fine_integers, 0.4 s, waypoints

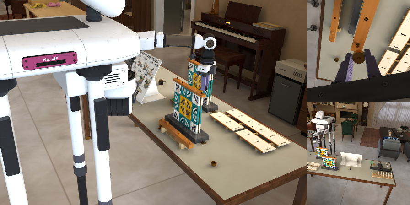R 749 140 295, 0 1 -100, 86 51 0, 25. Base. Camera -163 -996 883, 44 79 -43, 88 -48 2
74947,13978,29501,-15540,-27218,-86,2481,0,0,0

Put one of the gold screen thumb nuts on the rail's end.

74393,14942,29039,-15558,-27208,-79,28,0,-6,0
